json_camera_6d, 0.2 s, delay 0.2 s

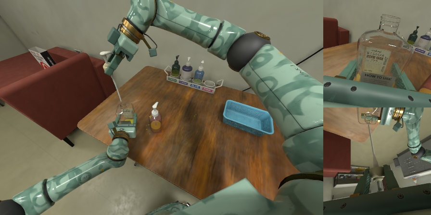R -176 -132 393, -66 65 37, 34 70 -63, 31. L -174 43 602, -2 -65 76, 100 0 3, 72. Base. Head -20 48. Camera 557, 0 -67 -74
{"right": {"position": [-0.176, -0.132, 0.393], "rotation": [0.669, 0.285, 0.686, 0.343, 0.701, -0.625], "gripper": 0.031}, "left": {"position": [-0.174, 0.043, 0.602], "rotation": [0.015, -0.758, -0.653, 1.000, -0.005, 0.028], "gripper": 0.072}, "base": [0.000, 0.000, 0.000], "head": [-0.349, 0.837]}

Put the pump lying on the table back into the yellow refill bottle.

{"right": {"position": [-0.170, -0.123, 0.405], "rotation": [0.670, 0.286, 0.685, 0.342, 0.701, -0.626], "gripper": 0.024}, "left": {"position": [-0.174, 0.043, 0.602], "rotation": [0.015, -0.757, -0.653, 1.000, -0.004, 0.028], "gripper": 0.066}, "base": [0.000, 0.000, 0.000], "head": [-0.347, 0.837]}
